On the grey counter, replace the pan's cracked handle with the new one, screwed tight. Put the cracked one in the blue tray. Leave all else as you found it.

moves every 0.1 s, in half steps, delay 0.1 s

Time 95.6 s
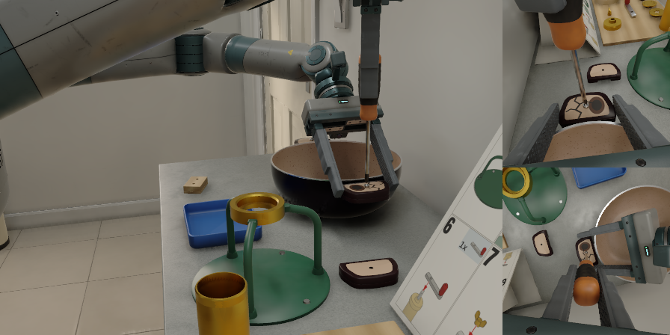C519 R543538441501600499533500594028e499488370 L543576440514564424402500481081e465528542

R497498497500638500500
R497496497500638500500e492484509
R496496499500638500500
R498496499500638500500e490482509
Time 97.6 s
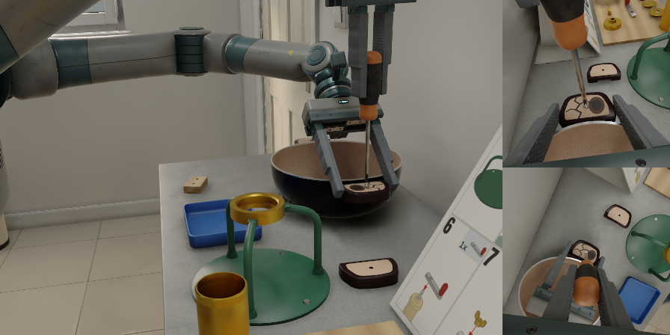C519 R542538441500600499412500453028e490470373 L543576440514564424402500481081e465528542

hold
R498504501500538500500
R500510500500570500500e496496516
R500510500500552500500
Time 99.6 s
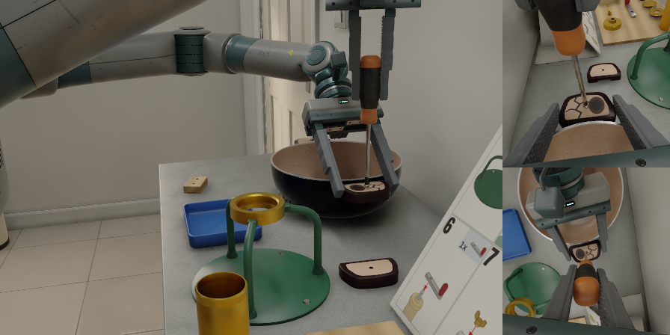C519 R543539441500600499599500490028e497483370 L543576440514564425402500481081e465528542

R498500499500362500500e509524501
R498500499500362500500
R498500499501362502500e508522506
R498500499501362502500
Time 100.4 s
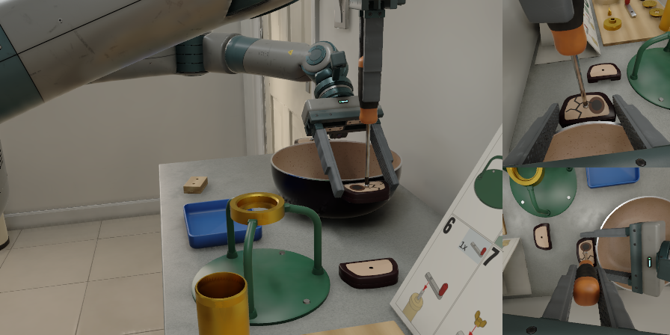C519 R543539441500600499496501600028e500490370 L543576440514564424402500481081e465528542

R498492499501450502500
R498486499500526500500e494488508
R498486499501588498500e491476505
R498490499501620498500e491476505
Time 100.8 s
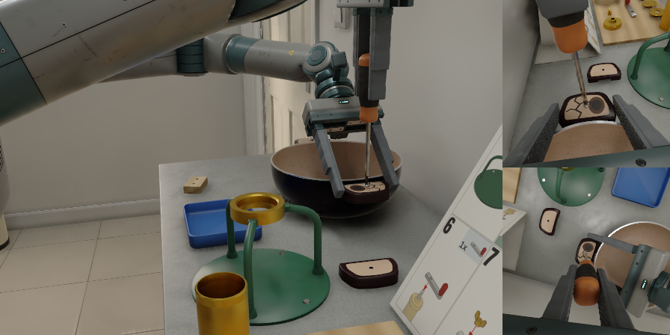C519 R543538441500600499468501595028e500490370 L543576440514564424402499481081e465528542

R497496497502632499500e495484506
R497498497500636500500
R499498496500636500500e494486508
R498496499500638500500
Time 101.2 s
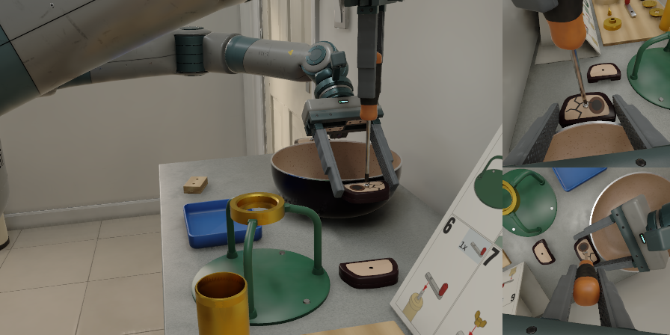C519 R543538441500600500553500585028e498486370 L543576440514564424402500481081e465528542

R498496499499638498500e490482507
R496498499499638498500
R497498497499638498500e492484509
R498498499502638499500
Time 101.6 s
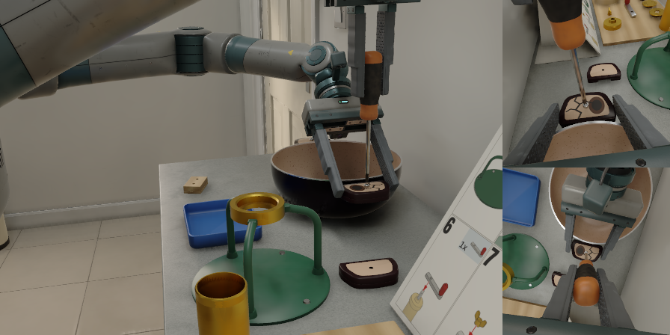C519 R543537441500600499599500516028e497483370 L543576440514564424402500481081e465528542

R497496497502638499500e490480509
R498496499502636499500
R497496497500638500500
R498498499500642500500e490484514
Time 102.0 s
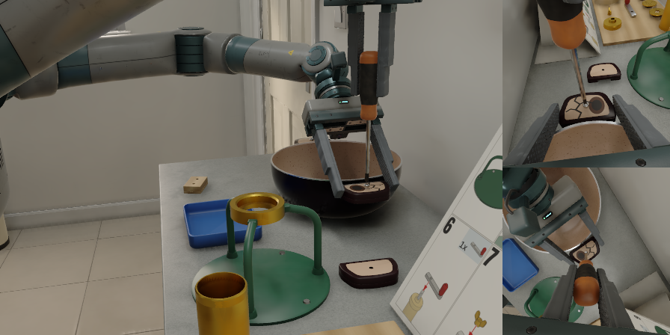C519 R543537441500600500577500437028e495479370 L543576440514564424402500481081e465528542

R498498499500644500500
R496498499500644500500e484476517
R496496499501644498500
R498496499499644498500
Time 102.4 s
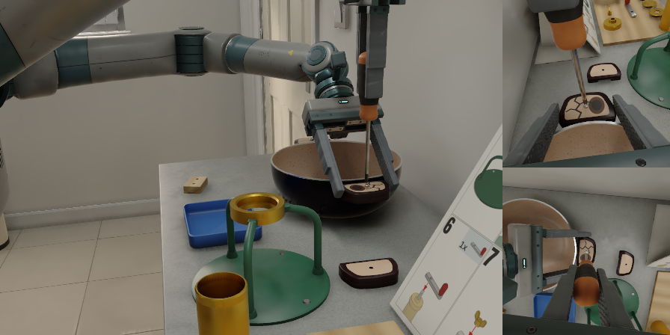C519 R543538441500600499500499400028e493475372 L543576440514564424402500481081e465528542

R498496499499644498500e485480519
R498498499502644499500
R498498499501614498500e486482517
R497498497502566499500
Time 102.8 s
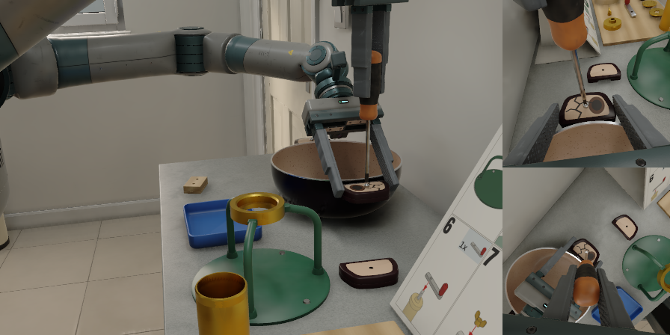C519 R543537441500600499422500437028e489469374 L543576440514564424402500481081e465528542

hold
R498496499500506500500
hold
R498498499
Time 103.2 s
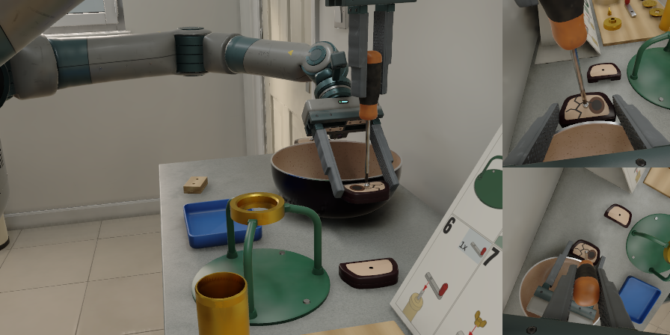C519 R543537441500600500412500453028e488468375 L543576440514564425402500481081e465528542

R499502496500524500500e509514501
R498508494500562500500
R498510494500560500500
R497506497500520500500
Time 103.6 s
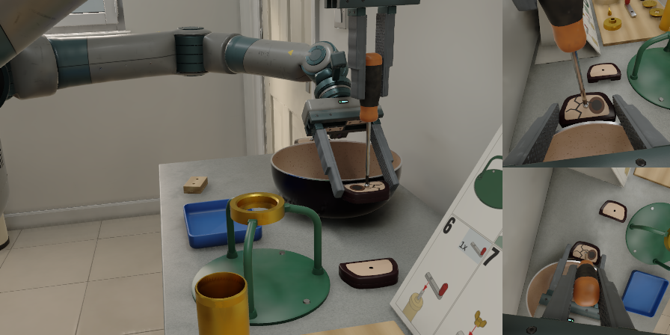C519 R543538441500600499404500473028e488468375 L543576440514564424402500481081e465528542

R498502499500458500500
R498502499500406500500
R498502499500374500500e523536493
R499500496500360500500
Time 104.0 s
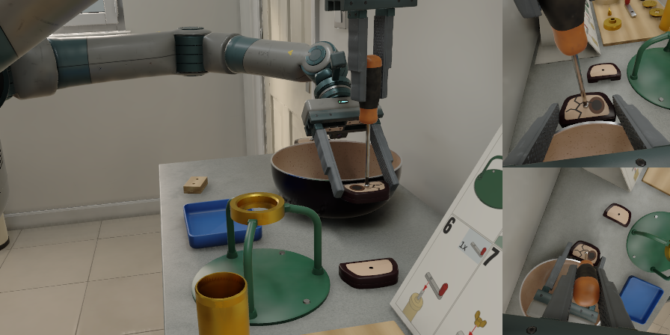C519 R543539441500600499410500456028e490470374 L543576440514564424402500481081e465528542

R499500496500356500500e521534494
R499500496501354502500
R499500498500358500500e519532500
R499500498500366500500
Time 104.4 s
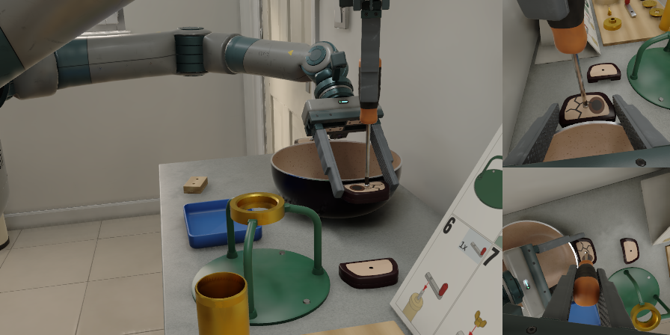C519 R543539441500600500487500401028e493475371 L543576440514564424402500481081e465528542

R498500499500372500500e510518505
R498500499500372500500
R498500499500368500500e510520505
R498500499500364500500
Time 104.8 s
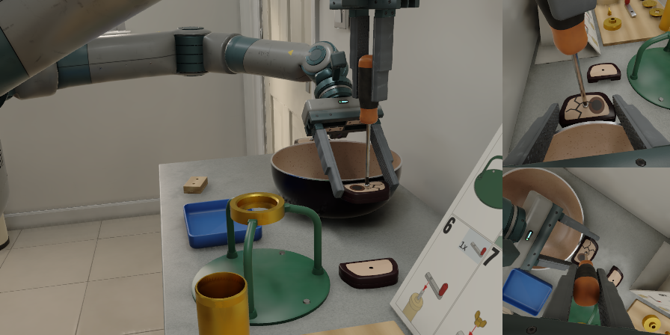C519 R543539441500600499563499422028e495478370 L543576440514564425402500481081e465528542

R499500498500362500500e514528504
R499500498500362500500
R498500499500362500500e514528504
R498500499500362500500e512524507
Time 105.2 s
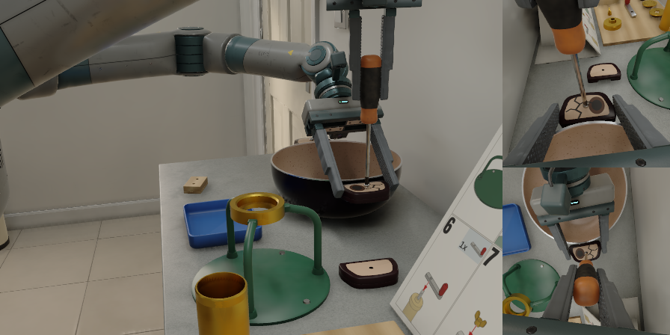C519 R543539441500600500599500486028e497482370 L543576440514564424402500481081e465528542

R498500499500362500500
R498500499500362500500e511522509
R498500499500362500500
R498500499500362500500e509520508
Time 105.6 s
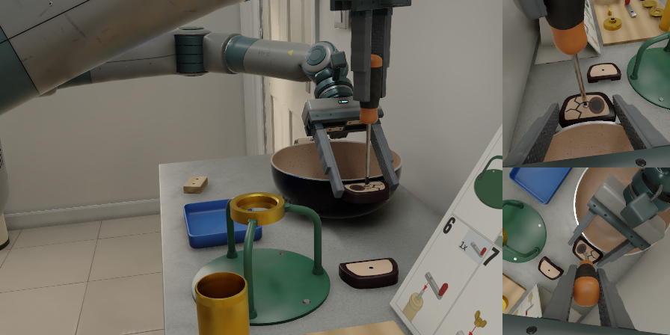C519 R543539441500600500576500565028e498486369 L543576440514564424402500481081e465528542

R498502499500362500500
R498502499500362500500e507518508
R498500499500362500500
R498496499500402500500
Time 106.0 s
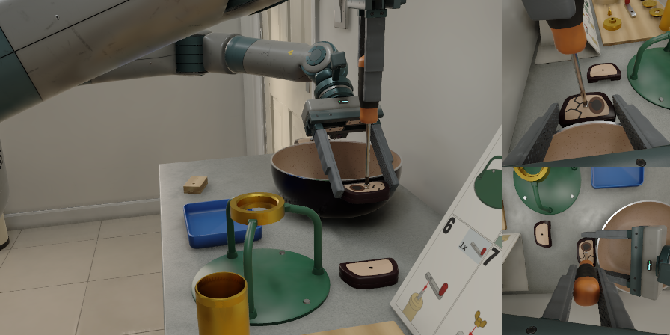C519 R543539441500600500490500599028e500489369 L543576440514564424402500481081e465528542

R498490499500474500500
R498486499500548500500
R498486499499598498500
R496492499499624498500
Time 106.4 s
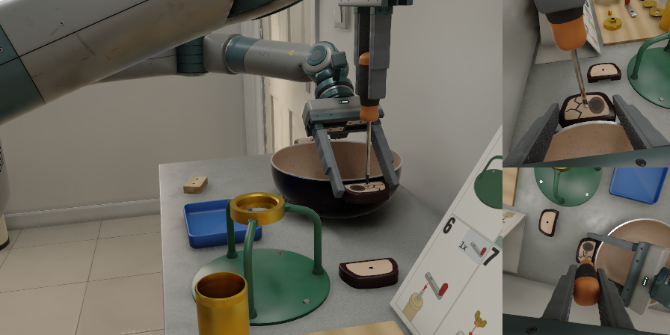C519 R543538441500600500480500598028e500490370 L543576440514564424402500481081e465528542

R498496499499634498500e496492507
R498498499500636500500
R498498499500638500500e494486506
R498498499502638499500
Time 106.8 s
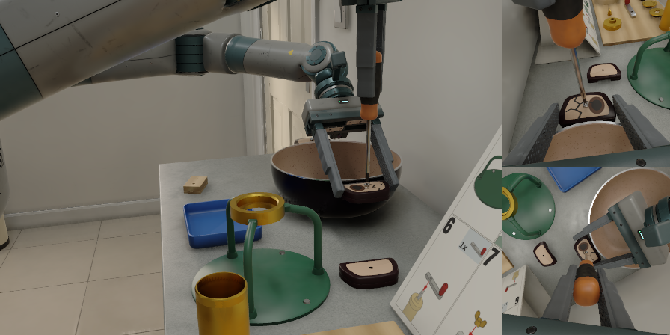C519 R543537441500600499558501582028e499488370 L543576440514564424402500481081e465528542

R497498497501638498500e495486504
R497498497500638500500
R497496497500638500500e492484509
R498496499500638500500
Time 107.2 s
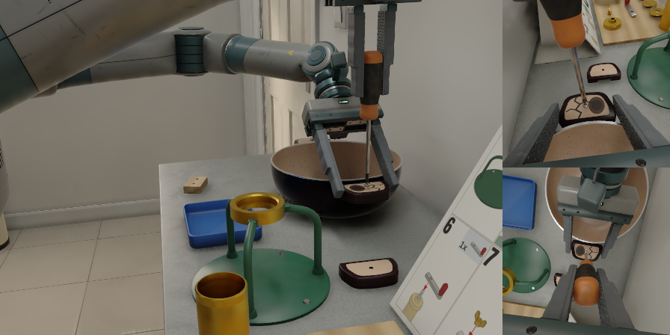C519 R543537441500600499600500510028e498485370 L543576440514564425402500481081e465528542

R498496499499638498500e490482509
R498498499499636498500
R498498499502636499500e490482509
R497498497502638499500
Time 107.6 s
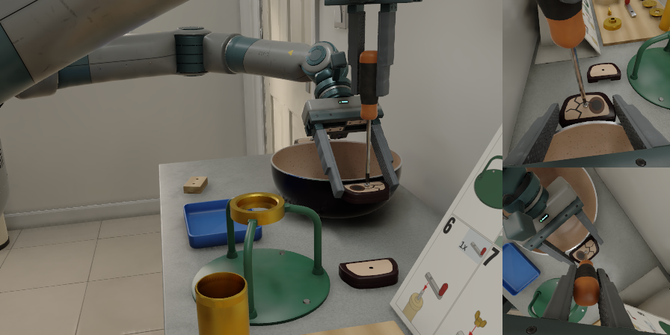C519 R543537441500600499573499432028e496481370 L543576440514564424402500481081e465528542

R497496497502638499500
R495498497500638500500e491482511
R498498499500640500500
R498496499499642498500e486476517
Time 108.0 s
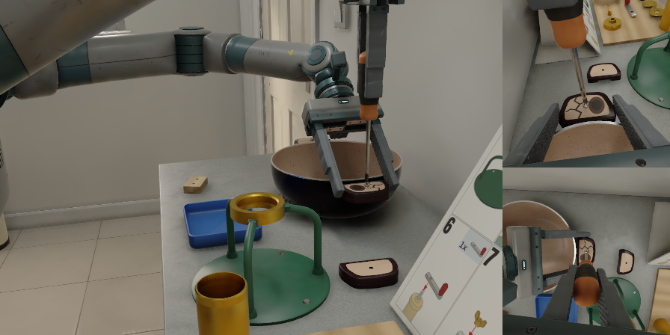C519 R543537441500600499497499400028e494478371 L543576440514564425402500481081e465528542

R498498499499644498500
R498496499501642498500e486478517
R498498499502608499500
R498496499502560499500
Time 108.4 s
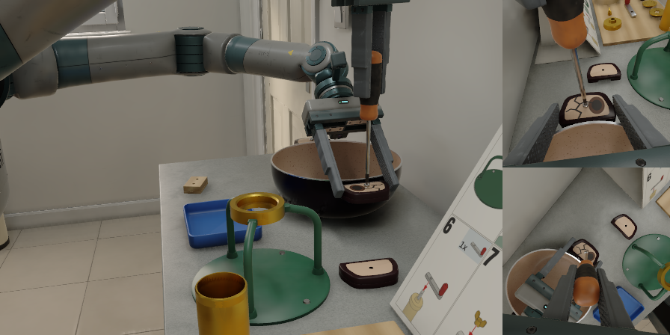C519 R543537441500600499421500439028e492473372 L543576440514564424402500481081e465528542

R498498499500522500500
hold
hold
R496504499499538498500
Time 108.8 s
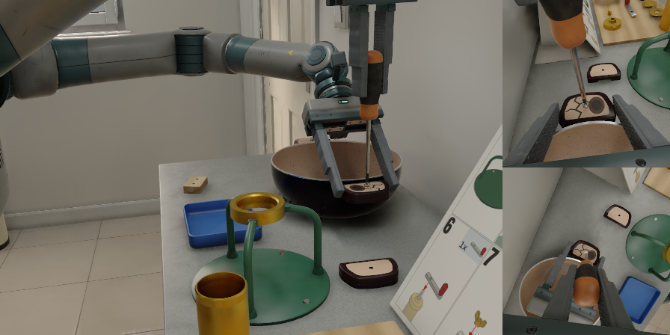C519 R543537441500600499412500453028e491471373 L543576440514564424402500481081e465528542

R496510499499570498500e495496512
R496510499500552500500e497498511
R498504499502500499500
R498502499500436500500
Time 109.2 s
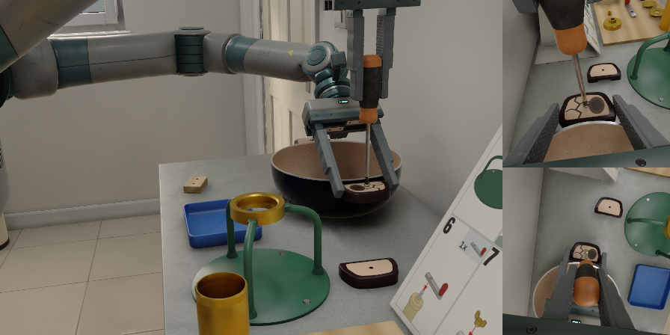C519 R543539441500600499402500479028e490470374 L543576440514564424402500481081e465528542

R499502498501390502500e520532496
R499500498501364502500
R499500496501356502500
R499500496501354502500e519536494
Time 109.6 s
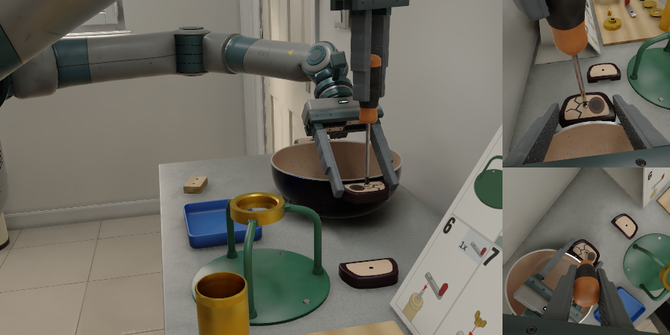C519 R543539441500600499435499424028e492473372 L543576440514564424402500481081e465528542

R499500496501354502500
R498500499501356502500e515530500
R498500499500358500500
R498500499500360500500
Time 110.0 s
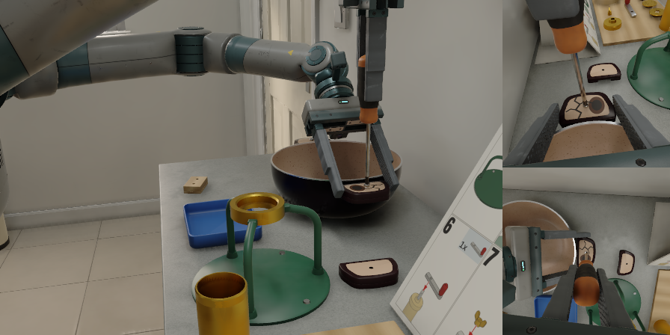C519 R543539441500600499518499402028e495478371 L543576440514564425402500481081e465528542

R499500498501362502500e513530502
R499500498501362502500
R499500498501362502500e509524503
R498500499500362500500
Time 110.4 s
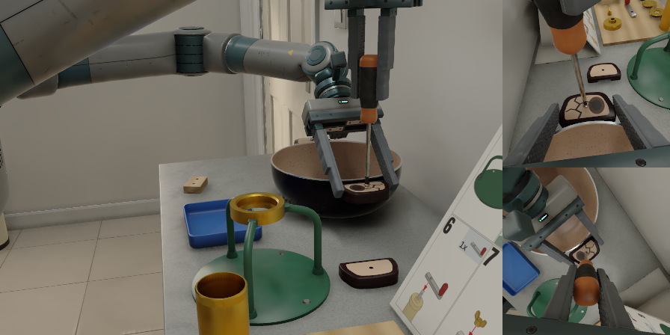C519 R543539441500600499586500450028e497482370 L543576440514564424402500481081e465528542

R498500499500362500500
R498500499501362502500e509526503
R498502499501362502500
R498502499501362502500e507520504
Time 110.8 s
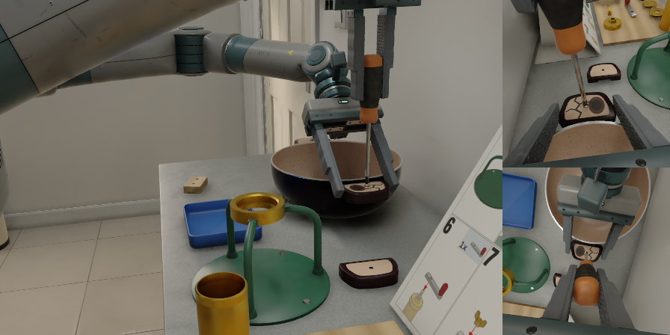C519 R543539441500600499595500532028e498486370 L543576440514564424402500481081e465528542

R498500499500360500500
R498500499501360502500
R498502499501362502500e506520506
R498502499501362502500
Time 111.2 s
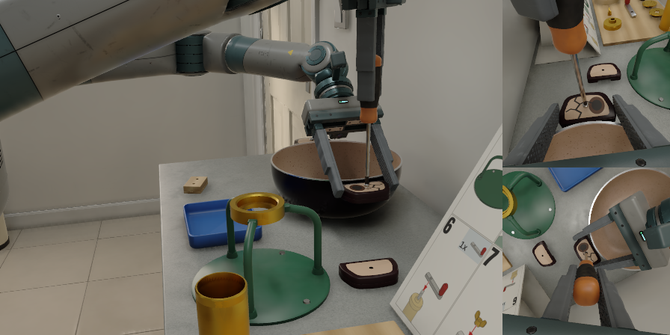C519 R543539441500600499537501593028e500489370 L543576440514564424402500481081e465528542

R496502499500362500500
R496498499500384500500
R498492499500452500500e500504506
R498486499500526500500e492482509
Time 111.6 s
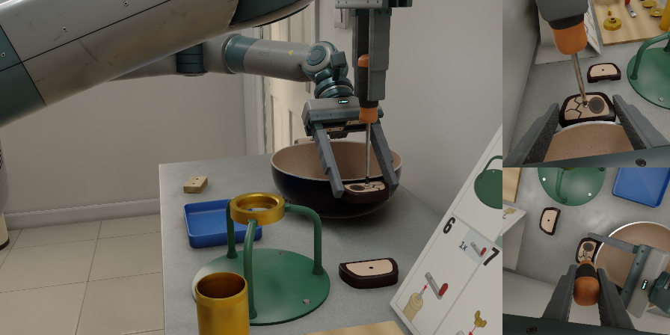C519 R543539441500600499462501593028e500492370 L543576440514564424402500481081e465528542

R498486499502586499500e492474507
R498490499502618499500e492478507
R497496497502632499500e495486504
R499498496500636500500
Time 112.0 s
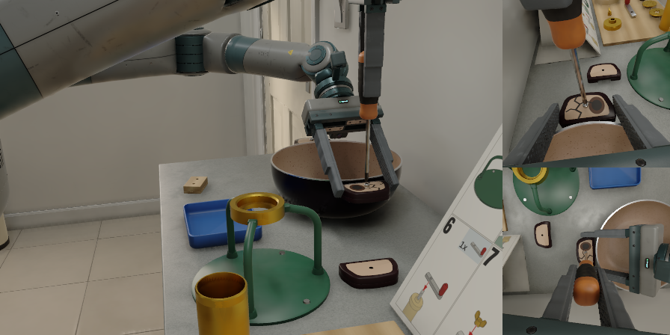C519 R543537441500600500513500599028e499488370 L543576440514564424402500481081e465528542

R498498499499638498500e494488508
R498498499499638498500
R496496499499638498500e492484509
R497496497500638500500
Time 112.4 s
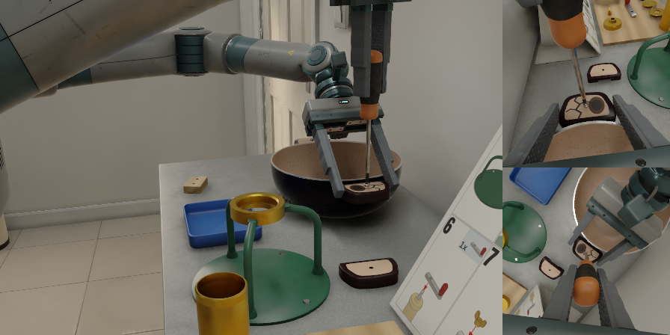C519 R543537441500600499577500564028e498485370 L543576440514564424402500481081e465528542

R497496497500638500500e493486511
R499498496502638499500e492482507
R498498499502638499500
R498498499500636500500
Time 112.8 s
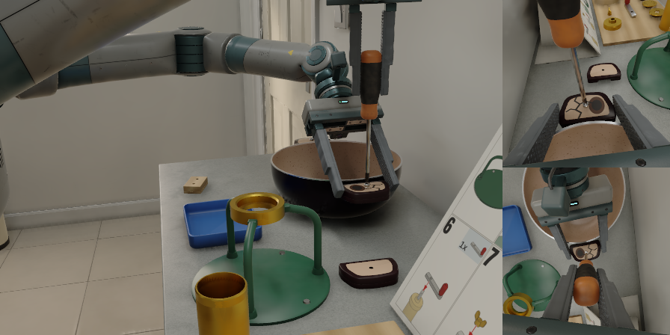C519 R543537441500600499597500474028e496481370 L543576440514564424402500481081e465528542

R498496499500636500500e489482512
R498498499500638500500
R497496497499640498500
R495498497499642498500e487480512
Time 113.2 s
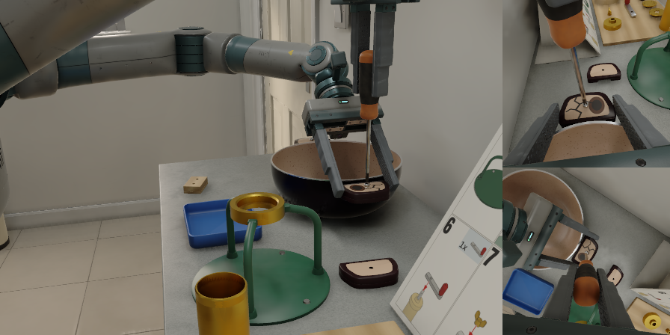C519 R543537441500600499544500410028e494477371 L543576440514564424402500481081e465528542

R496498499499642498500
R496496499501644498500e484476515
R498496499502644499500
R498496499502646499500e484478517
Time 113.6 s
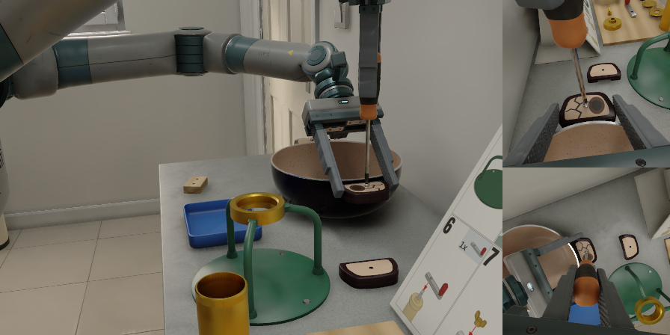C519 R543537441500600499458499409028e492473373 L543576440514564424402500481081e465528542

R498498499502618499500
R498496499499570498500
hold
hold
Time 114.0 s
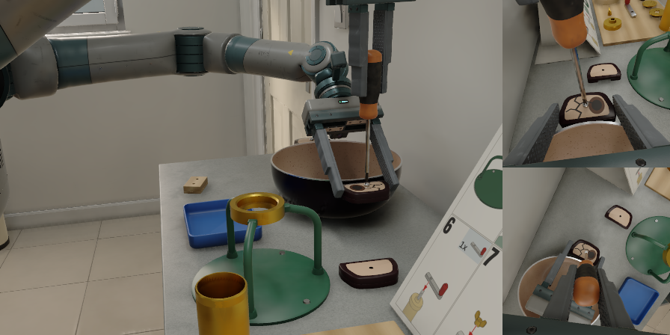C519 R543537441500600499413500452028e489469374 L543576440514564424402500481081e465528542

R499498496500502500500
hold
hold
R498506499500538500500e507514504
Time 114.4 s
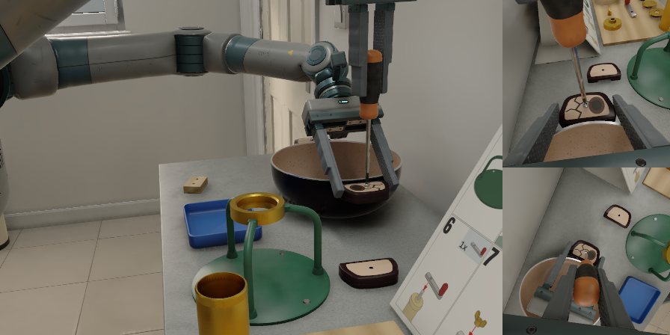C519 R543537441500600499412500453028e489469374 L543576440514564424402500481081e465528542

R498510501500568500500
R498510501500550500500
R496506499502500499500
R496502499502436499500
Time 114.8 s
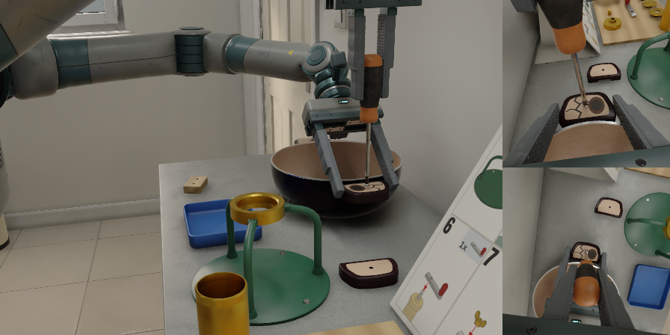C519 R543539441500600499402499479028e489469375 L543576440514564424402500481081e465528542

R497500497500390500500
R498500499501364502500e524538495
R499500498501356502500
R499500498501354502500e520534496
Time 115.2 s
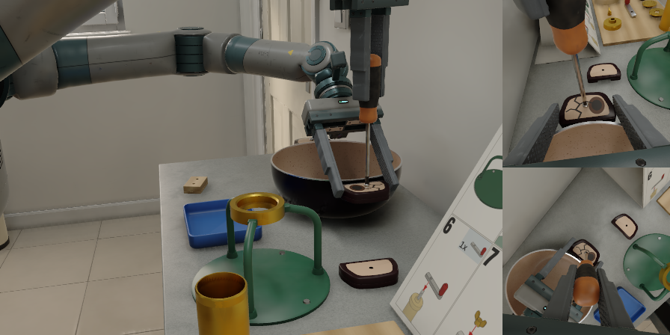C519 R542539441500600499427500432028e492473372 L543576440514564424402500481081e465528542

R498500499501356502500
R498500499500362500500e513524500
R498500499500370500500e510520499
R498500499501372502500
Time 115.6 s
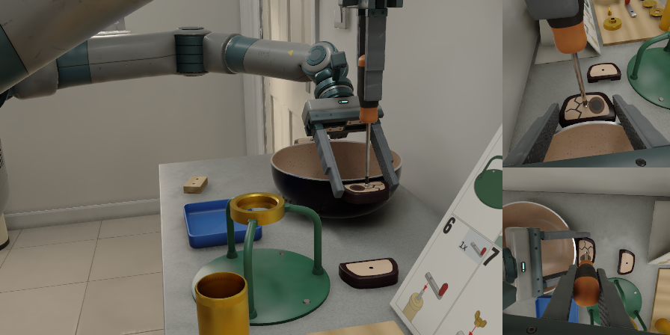C519 R543539441500600499516499401028e494477371 L543576440514564424402500481081e465528542

R498500499501368502500e513526500
R499500498501364502500
R498500499501362502500e511526501
R498500499501362502500
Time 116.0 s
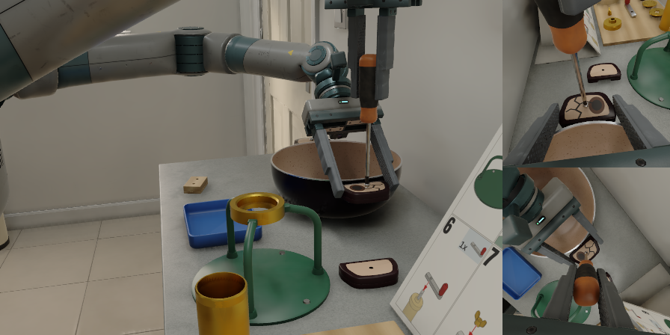C519 R543539441500600499583499444028e496480370 L543576440514564424402500481081e465528542

R498500499501362502500e508526500
R498500499501362502500
R498502499501362502500e509524503
R498502499501362502500
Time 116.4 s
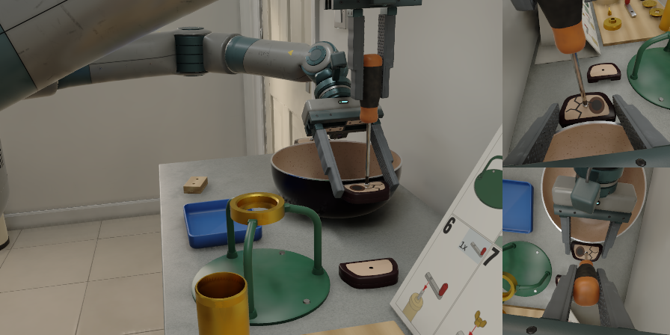C519 R543538441500600499597500526028e497484370 L543576440514564424402500481081e465528542

R498502499501362502500
R498500499501362502500e507524504
R498502499501362502500
R498502499500362500500e505516503
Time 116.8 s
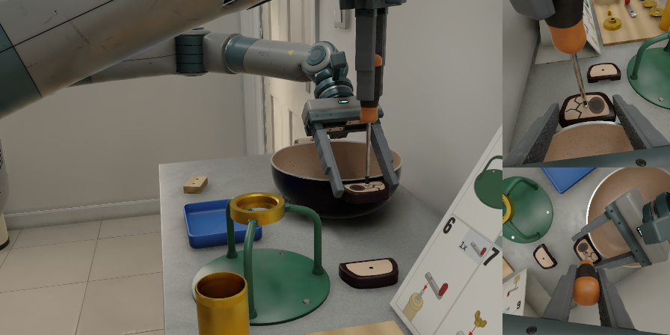C519 R543538441500600499544501590028e499488370 L543576440514564424402500481081e465528542

R496502499500362500500
R498500499500370500500
R498494499501428502500
R498488499501502502500
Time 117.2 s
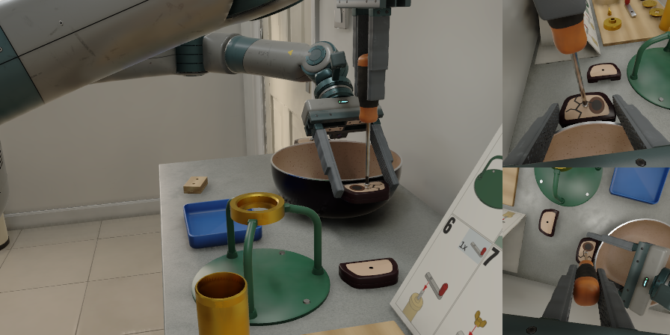C519 R543538441500600499464501593028e500490370 L543576440514564424402500481081e465528542

R498486499502572499500
R496488499499612498500
R497494497499632498500
R498498499500636500500e496490507
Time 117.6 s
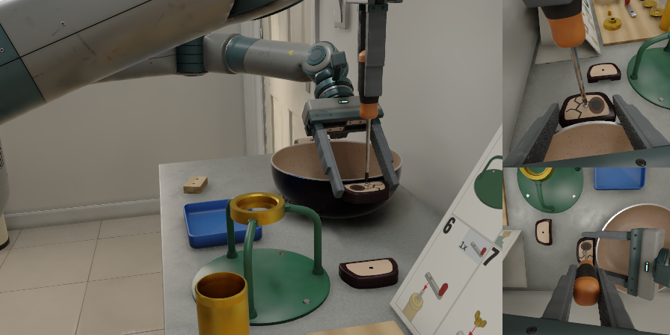C519 R543537441500600500506500600028e500490370 L543576440514564424402500481081e465528542

R499498498499636498500
R498496499499638498500e492482507
R497496497499638498500
R497498497502638499500
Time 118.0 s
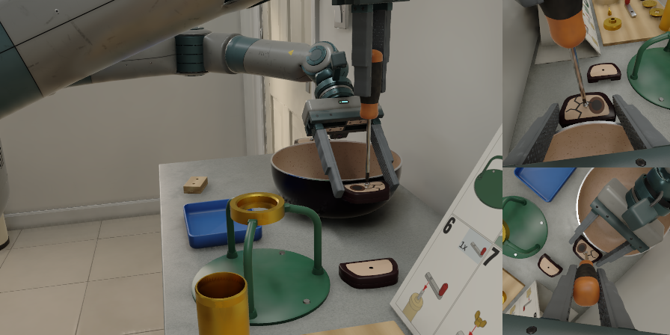C519 R543537441500600499579500561028e499487370 L543576440514564424402500481081e465528542

R498498499502638499500e495488506
R498498499502638499500
R496496499500638500500e490482509
R495498497500638500500
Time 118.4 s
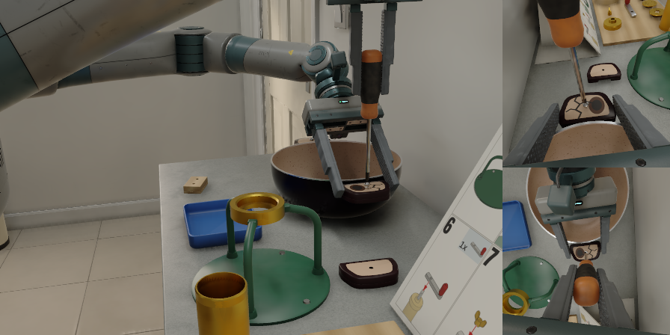C519 R543537441500600500600500491028e498484370 L543576440514564425402500481081e465528542

R497496497500638500500
R498496499500636500500e490484509
R498498499500636500500
R498498499499638498500
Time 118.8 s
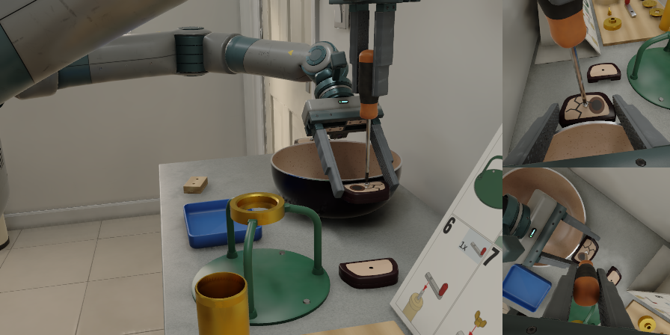C519 R543537441500600499559500419028e496481370 L543576440514564424402500481081e465528542

R498498499501640498500e490480509
R498498499501640498500
R496496499502642499500e487478512
R496496499500644500500
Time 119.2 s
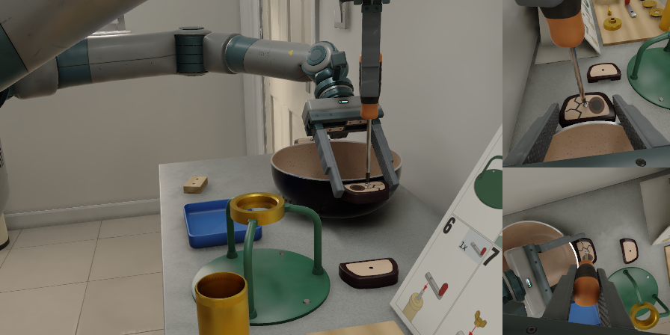C519 R543537441500600500466500406028e494477371 L543576440514564424402500481081e465528542

R498496499500634500500
R498498499500590500500e491488513
hold
R498496499501512498500
